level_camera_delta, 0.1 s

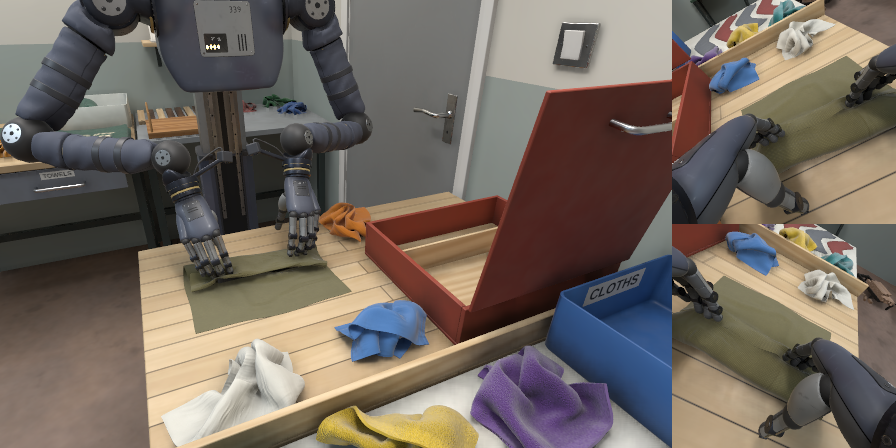R -243 468 752, 17 96 21, 41 13 -90, 90, tips 15 -6 125, 21 100 126, 4 99 125, -12 100 122, -28 100 105. L -110 457 810, -27 96 1, -41 -13 90, 89, tips 15 6 125, 21 -99 125, 4 -99 125, -13 -100 121, -28 -99 105. Base. Camera 1304, 0 46 89, 100 -1 0

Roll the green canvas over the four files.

R502502496501500500499t500500500i500500500m499499501r500500499l500500500 L502502496501500500501t500500500i500500500m499498500r500501500l500500500 B500500500
